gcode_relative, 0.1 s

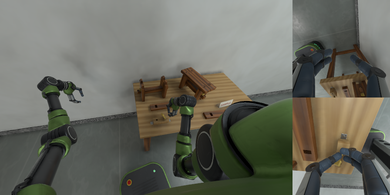R 433 -342 869, -1 16 -99, -100 -6 0, 0, tips 0 -7 141, 12 5 142, -12 11 144. L 765 290 939, -4 -15 -99, 88 -47 4, 44, tips 0 31 146, 12 -29 147, -12 -31 147. Base. Camera 105 -25 1578, 59 -22 -78, -35 -94 0

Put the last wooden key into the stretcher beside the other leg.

T1 G91 G1 X12.7 Y-23.0 Z4.7
T1 M100 (thumb) 0.0 3.3 0.3
T1 M100 (index) 0.0 -2.8 0.0
T1 M100 (middle) 0.0 1.3 2.7
T2 G91 G1 X0.4 Y-0.2 Z-0.3 A0.0 B0.0 C0.0 S43.9
